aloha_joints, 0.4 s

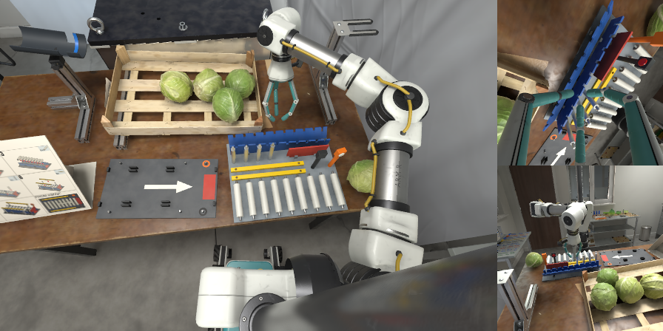R joints 108 18 -96 74 115 -106 -129, 610 -75 166, -36 -7 -93, -93 -11 36, 28, tips 0 -20 200, 18 10 200, -17 10 200. Torso joints 254. Base. Camera 92 41 868, 41 -2 -91, 2 -100 3
[1.883, 0.317, -1.669, 1.292, 2.014, -1.841, -2.259, 0.16, 0.000, -0.020, 0.200, 0.018, 0.010, 0.200, -0.017, 0.010, 0.200, 0.254, 0.000, 0.000, 0.000]

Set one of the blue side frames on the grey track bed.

[1.774, 0.198, -1.733, 1.070, 1.980, -1.859, -2.414, 0.16, 0.000, -0.020, 0.199, 0.018, 0.011, 0.200, -0.017, 0.010, 0.200, 0.253, 0.000, 0.000, 0.000]
